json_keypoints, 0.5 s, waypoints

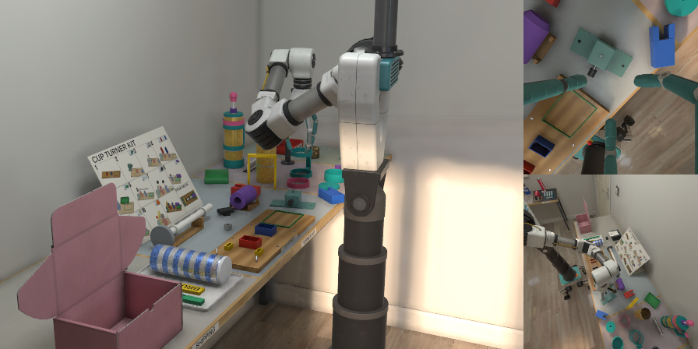R 326 -593 211, 0 -4 -100, -100 -10 1, 65, tips 0 -39 199, 34 19 198, -34 19 198. Base. Camera -315 1758 869, 30 -91 -30, -95 -32 0
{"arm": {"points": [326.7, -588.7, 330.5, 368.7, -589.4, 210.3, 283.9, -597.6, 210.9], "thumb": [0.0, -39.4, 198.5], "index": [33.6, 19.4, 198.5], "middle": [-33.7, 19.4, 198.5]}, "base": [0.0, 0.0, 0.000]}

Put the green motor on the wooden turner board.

{"arm": {"points": [346.3, -705.7, 205.0, 384.3, -634.1, 105.6, 294.8, -643.4, 105.5], "thumb": [0.0, -41.5, 199.6], "index": [35.8, 20.8, 199.6], "middle": [-35.8, 20.8, 199.6]}}
